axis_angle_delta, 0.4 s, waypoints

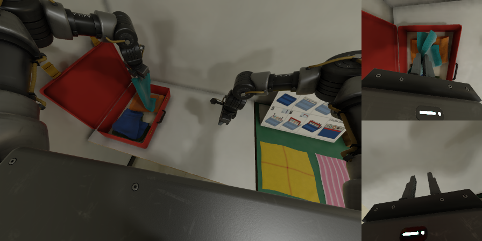R 527 -152 897, 11 2 -99, 98 -17 10, 30. L 642 336 1042, 35 20 -92, -27 -91 -30, 7. Base. Head 10 58. Camera 118 13 1498, 52 9 -85, 17 -98 0

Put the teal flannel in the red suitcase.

right position: 0.0 0.0 0.0
left position: 0.9 7.8 -8.0; rotation: 0.63 -0.12 0.77 13.7; gripper: 0.5
base: 0.0 0.0 0.0
